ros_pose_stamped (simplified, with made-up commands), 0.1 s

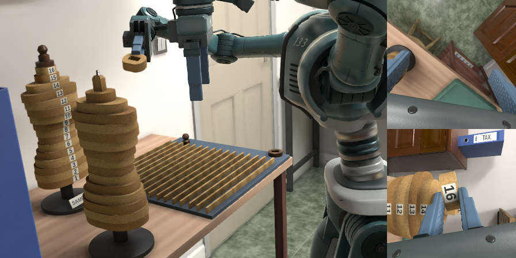R 506 0 471, -7 95 -31, -11 30 95, 21. L 316 327 469, 0 0 -100, 0 100 0, 110. Base. Camera 214 1140 654, 14 -94 -31, -99 -12 -8
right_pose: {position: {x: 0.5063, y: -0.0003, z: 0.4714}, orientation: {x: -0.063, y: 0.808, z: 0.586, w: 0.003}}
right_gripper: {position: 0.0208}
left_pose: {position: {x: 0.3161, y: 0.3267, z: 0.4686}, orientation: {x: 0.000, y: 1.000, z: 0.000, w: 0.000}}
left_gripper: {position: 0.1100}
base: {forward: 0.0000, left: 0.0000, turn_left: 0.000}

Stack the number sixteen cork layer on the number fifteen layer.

right_pose: {position: {x: 0.5416, y: 0.0333, z: 0.4877}, orientation: {x: -0.022, y: 0.765, z: 0.644, w: 0.017}}
right_gripper: {position: 0.0000}
left_pose: {position: {x: 0.3160, y: 0.3267, z: 0.4685}, orientation: {x: 0.000, y: 1.000, z: 0.000, w: 0.000}}
